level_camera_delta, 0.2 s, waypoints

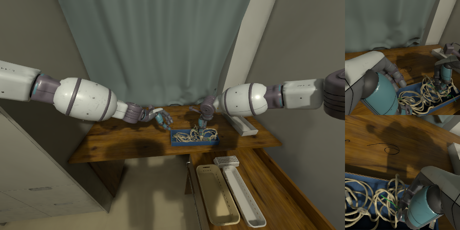R 201 575 589, -10 94 -33, 34 34 88, 0, tips 22 50 152, 26 65 154, 9 56 78. L -20 460 542, 64 76 -7, -12 0 -99, 41, tips 21 -27 153, 30 -88 154, 6 -89 154. Base. Head 0 36. Camera 751, 0 58 81, 100 0 0

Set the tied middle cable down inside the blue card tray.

R498500501501473494500t501508498i501493498m500500500 L500500500500500499501t500500500i500499500m500500500 B500500500
